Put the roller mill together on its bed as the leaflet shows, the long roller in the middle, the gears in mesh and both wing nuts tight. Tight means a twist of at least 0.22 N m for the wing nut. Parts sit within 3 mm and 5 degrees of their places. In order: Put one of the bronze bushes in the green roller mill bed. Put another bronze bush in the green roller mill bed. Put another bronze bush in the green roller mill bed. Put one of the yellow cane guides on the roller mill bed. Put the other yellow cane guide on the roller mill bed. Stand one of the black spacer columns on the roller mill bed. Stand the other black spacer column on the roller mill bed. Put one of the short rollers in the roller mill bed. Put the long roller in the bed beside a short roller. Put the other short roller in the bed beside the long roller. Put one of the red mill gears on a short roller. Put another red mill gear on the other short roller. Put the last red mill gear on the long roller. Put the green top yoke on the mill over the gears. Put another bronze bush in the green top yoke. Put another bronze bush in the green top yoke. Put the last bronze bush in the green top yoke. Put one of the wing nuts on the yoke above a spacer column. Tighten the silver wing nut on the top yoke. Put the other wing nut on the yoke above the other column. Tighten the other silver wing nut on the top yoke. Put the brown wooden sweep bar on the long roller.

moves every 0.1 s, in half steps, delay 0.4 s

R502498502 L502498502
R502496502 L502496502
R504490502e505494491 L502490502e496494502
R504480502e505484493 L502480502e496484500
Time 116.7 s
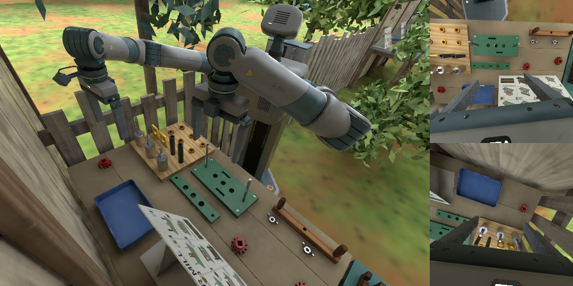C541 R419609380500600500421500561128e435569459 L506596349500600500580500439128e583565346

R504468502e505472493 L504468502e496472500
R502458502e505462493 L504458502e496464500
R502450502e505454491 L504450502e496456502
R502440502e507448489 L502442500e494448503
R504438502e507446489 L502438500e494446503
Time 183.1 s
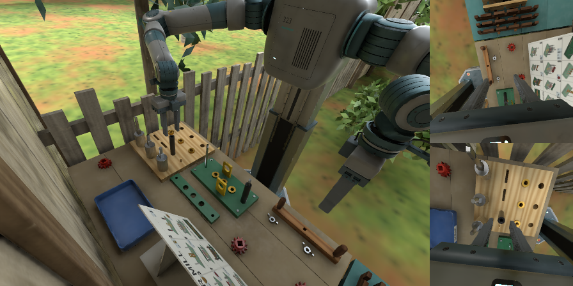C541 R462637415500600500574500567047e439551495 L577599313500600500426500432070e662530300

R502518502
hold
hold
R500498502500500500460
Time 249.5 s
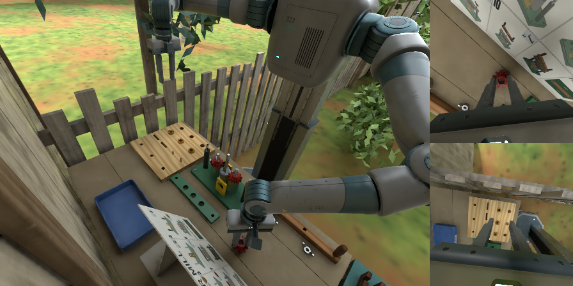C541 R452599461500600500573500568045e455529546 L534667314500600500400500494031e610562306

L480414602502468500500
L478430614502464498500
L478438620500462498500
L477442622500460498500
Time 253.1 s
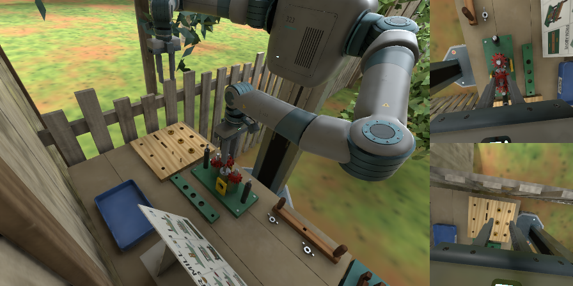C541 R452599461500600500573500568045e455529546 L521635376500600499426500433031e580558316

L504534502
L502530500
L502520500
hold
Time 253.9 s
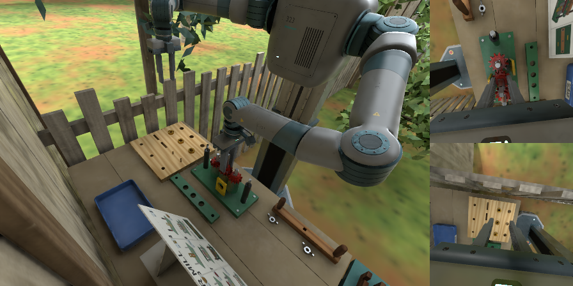C541 R452599461500600500573500568045e455529546 L521646376500600500426500433031e581564318

hold
L504494500
L504472500e497480494
L504444500e493462489
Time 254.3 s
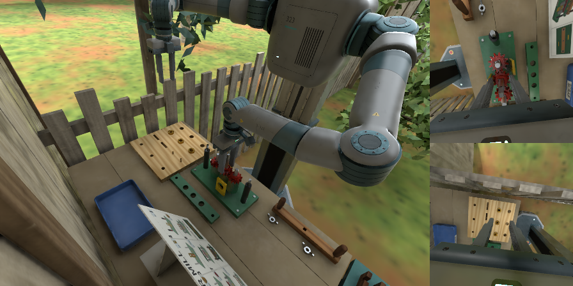C541 R452599461500600500573500568045e455529546 L521646376500600500426500433046e581565318

L502410500
L498392498500500500522
L479400487
L455424472
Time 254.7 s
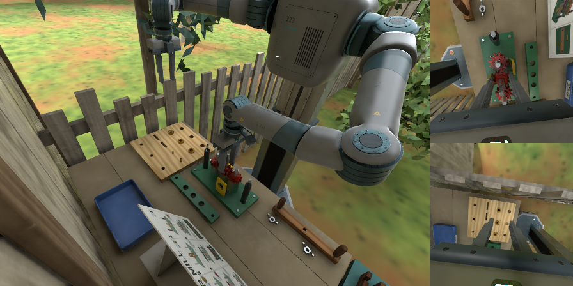C541 R452599461500600500573500568045e455529546 L521642376500600500426500433046e580561317

L426460459
L405490448500498500500
L400514446
L404532446500496502500
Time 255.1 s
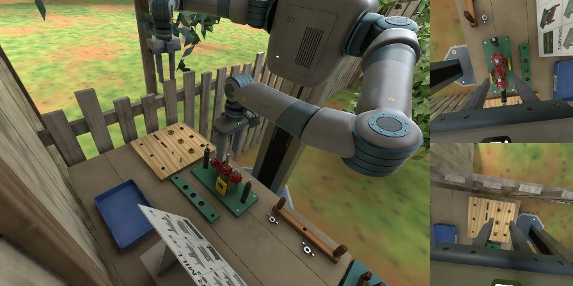C541 R452599461500600500573500568045e455529546 L518625374500600500426500433068e578551315

L421554454500498502500
L440574467e468532532
L464588478
L481592488
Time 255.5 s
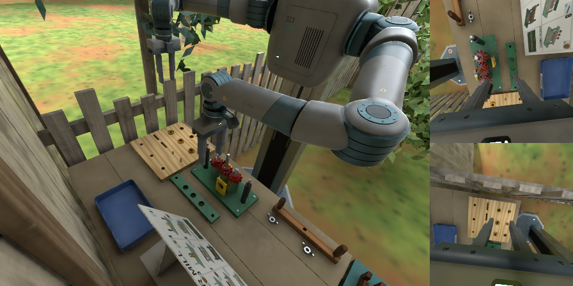C541 R452599461500600500573500568045e455529546 L500626365501600500427501432068e571550319

L497596496
L502594498
L504594498
L502592500
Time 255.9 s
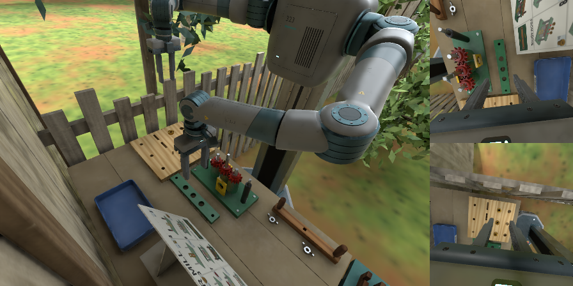C541 R452599461500600500573500568045e455529546 L491640360501600500427501431068e567557324

L502578502
L502560500
L502534500
hold
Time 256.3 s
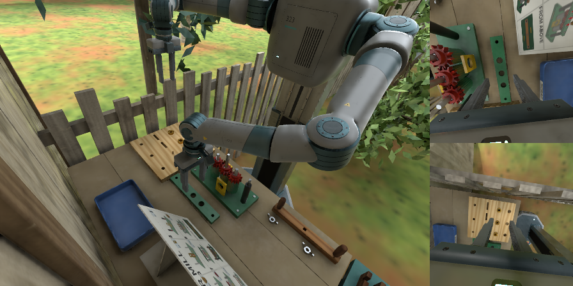C541 R452599461500600500573500568045e455529546 L491655360501600500427501431068e567564327

hold
hold
L502518498e493506507
L502540498e492516515
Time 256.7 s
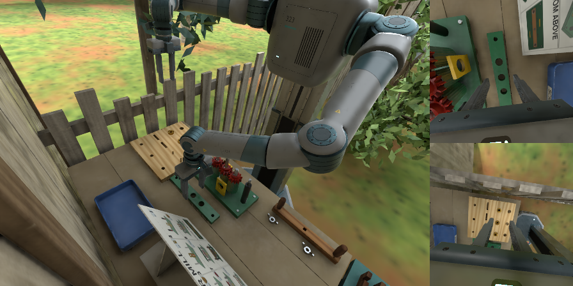C541 R452599461500600500573500568045e455529546 L491666360500600500427500432068e567571331

L502548500
L502538500
L504520500
L504508500
hold
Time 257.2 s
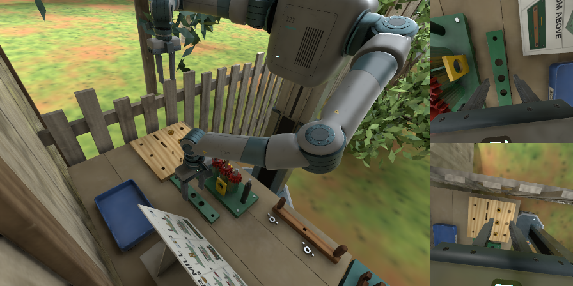C541 R452599461500600500573500568045e455529546 L491671360500600500427500431068e566574333

L502498500500498500460
L502498500500498500460
L502498500500500500460
L504498500500500500490
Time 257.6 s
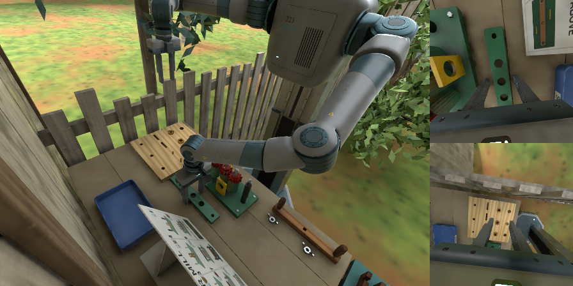C541 R452599461500600500573500568045e455529546 L491674360500600500427500432068e566575334

L504494500500500500490
L504468500500500500490
L502436498
L500398498
L504374500
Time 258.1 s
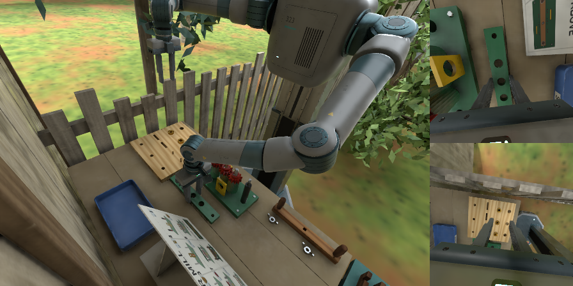C541 R452599461500600500573500568045e455529546 L491674360500600500428500431044e566576334

L513362508e504428462
L525362513e509426461
L544370523e519434460
L563382532e525440461
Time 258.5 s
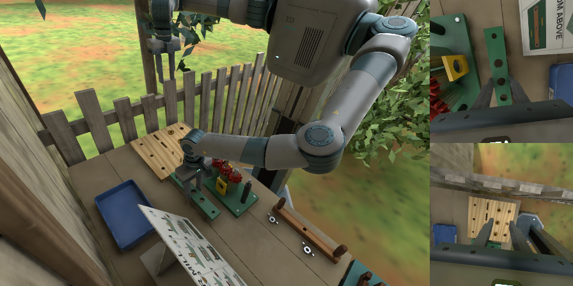C541 R452599461500600500573500568045e455529546 L491666360500600500428500431044e567571331

L580394542500502500500e533450462
L593406547e534458466
L601416552502502498500e534464470
L599428552502502498500e529468475
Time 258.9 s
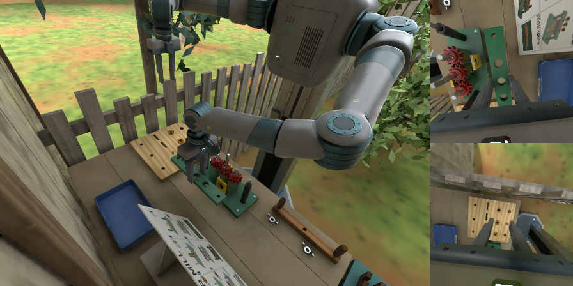C541 R452599461500600500573500568045e455529546 L496639363500600499428499431044e570556321

L583466544e522488484
L561510531500502498500
L536544518
L515554508
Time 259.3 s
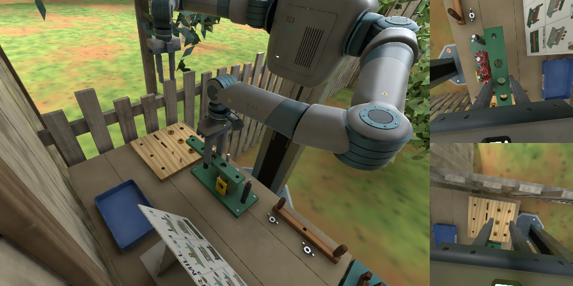C541 R452599461500600500573500568045e455529546 L511623371499600500427499432044e577549315

L508554503
L504544500
L504526500
L504510500
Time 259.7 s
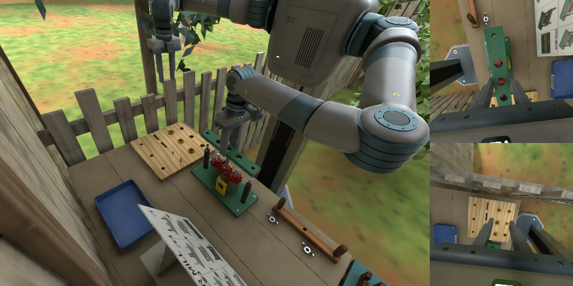C541 R452599461500600500573500568045e455529546 L521624376500600500426499432044e579551314

hold
hold
hold
hold
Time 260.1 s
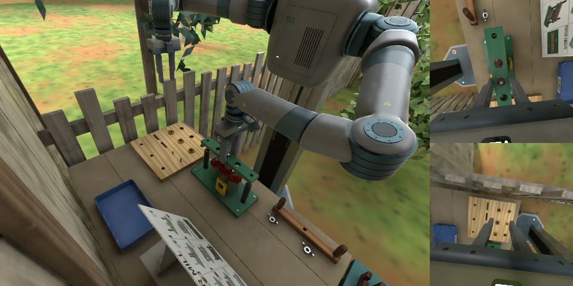C541 R452599461500600500573500568045e455529546 L521633376500600500426500432044e580556316

L502500500
L502504500
L502508500
L502510500498500500500
L504510500
L504510500
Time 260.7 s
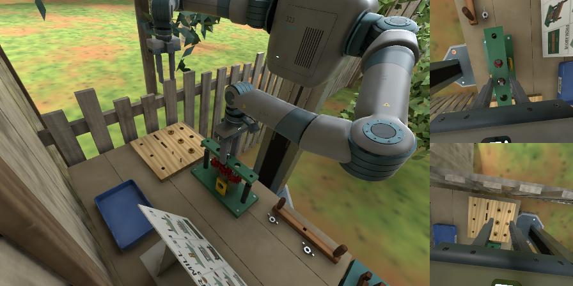C541 R452599461500600500573500568045e455529546 L521634376500600500426500432044e580557316

L502508500
L502508500
L502508500
L504510500
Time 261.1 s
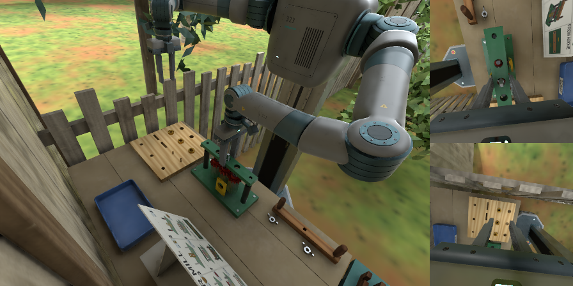C541 R452599461500600500573500568045e455529546 L521637376500600499426500432044e580559316

L504510500
L504510500
L504510500
L502510500
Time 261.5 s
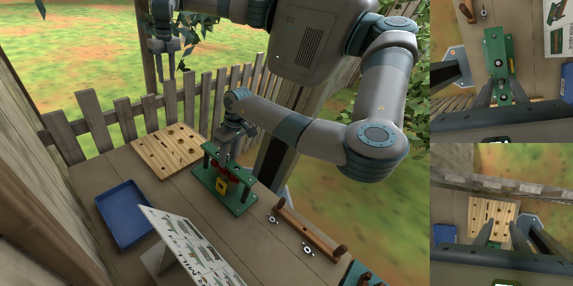C541 R452599461500600500573500568045e455529546 L521639376500600499426500432044e580560317

L502506500
hold
hold
L502496500500500500500
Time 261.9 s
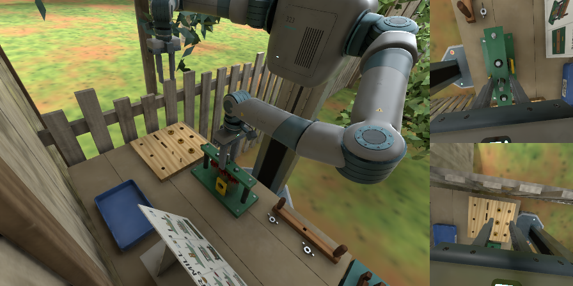C541 R452599461500600500573500568045e455529546 L521642376500600499426500432044e580562317

hold
hold
hold
hold
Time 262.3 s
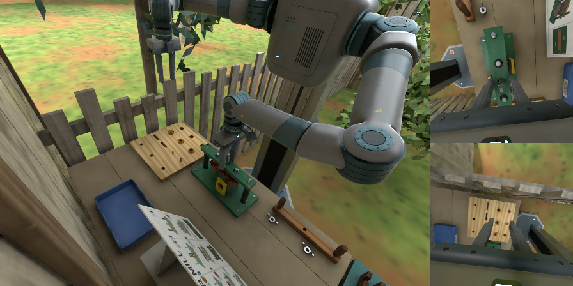C541 R452599461500600500573500568045e455529546 L521642376500600500426500433044e580562317

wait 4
L504498500500500500515
L504498500500500500514
hold
hold
R507506495500500500509 L502490498
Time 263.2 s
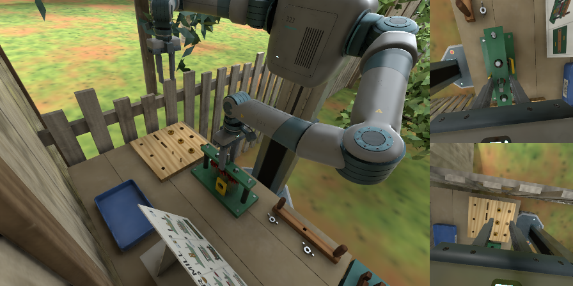C541 R452599461500600500573500568045e455529546 L521642376500600500426500433044e580562317

R518524480 L502464498
R533546464 L502432498
R546568449 L506402497
R554584438 L518392486
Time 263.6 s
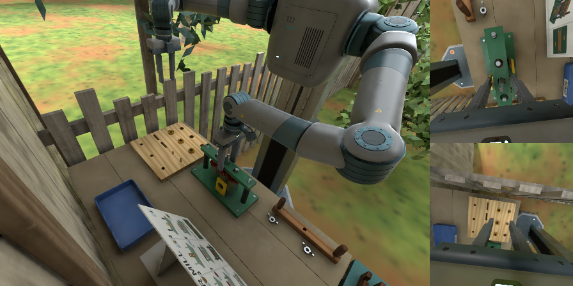C541 R452599461500600500574500568047e455529546 L521642377500600500426500433058e580562317

R558590432 L547408459
R561592431 L575432432
R561590431e477550407 L591450416
R561590431 L597456413
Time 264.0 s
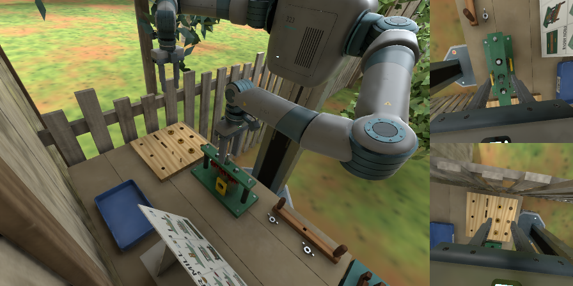C541 R459611452500600500574500568054e450534536 L522627376500600500426500433058e580553314

R559592430 L597458413
R558594432 L595460415e631460465
R558594432 L593460414e634460474
R554594438 L593458414e637460482
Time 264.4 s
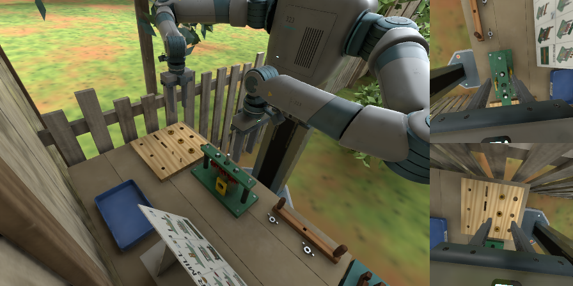C541 R469628440500600500573500568054e446543519 L536616362500600500426499433058e599545305

R547594445 L595458413
R537590458 L595458413
R523576477 L595460415
R511556491 L593458416
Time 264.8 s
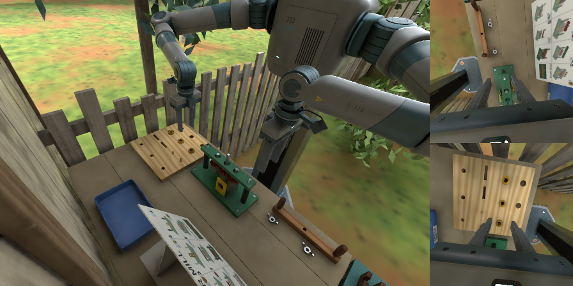C541 R479645427500600501574499568054e446556502 L553609346500600500426500433058e624538299

L591458416
R500510502 L581466425
L561488445
L540504467
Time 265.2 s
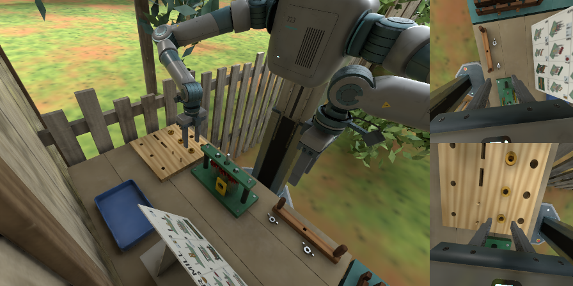C541 R484660422500600501574499568054e449566494 L570601330500600500426500433058e649533301

L518508484
hold
hold
R502498502
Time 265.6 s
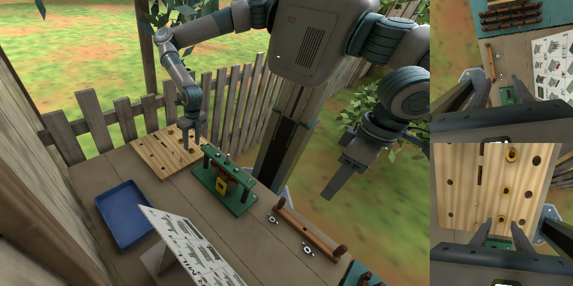C541 R484661422500600500573500568054e449566494 L581598319500600500426500433058e664531304

hold
hold
hold
L500498504
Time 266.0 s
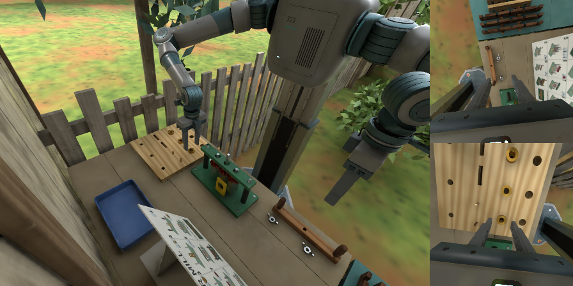C541 R484661421500600500574500568054e449566494 L582599317500600500426500433058e666531305

hold
L499498506
hold
hold
hold
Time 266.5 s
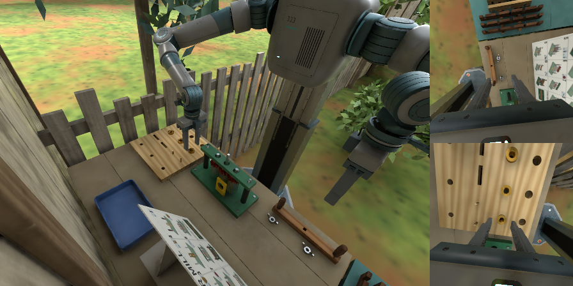C541 R484661421500600500573500568054e449566494 L582599318500600500426500433058e666531305

R500518502
R500536504
R502542504e507518491
R500534504
R500518502
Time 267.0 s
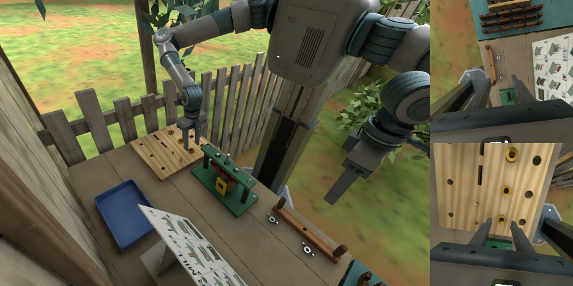C541 R484662421500600500574500568054e449567494 L582599318500600500426500433058e666531305

R500508502
hold
R502498502500500502460
R502498502500500502460
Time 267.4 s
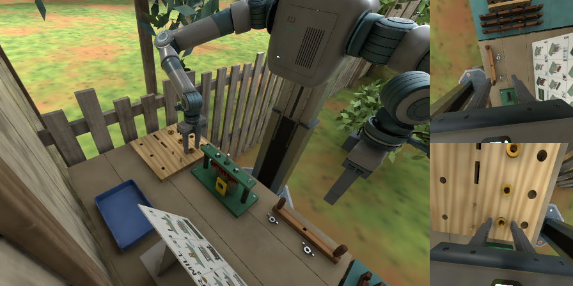C541 R484669422500600500573500568054e450570493 L582599318500600500426500433058e666531305

R502498502500500500464
hold
R500494502
R500470502
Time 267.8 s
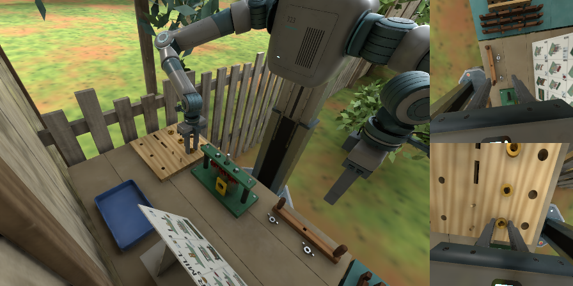C541 R484669422499600500573500568030e450570493 L582599318500600500426500433058e666531305

R500440502
R500406502
R502382502
R507370495e479434493
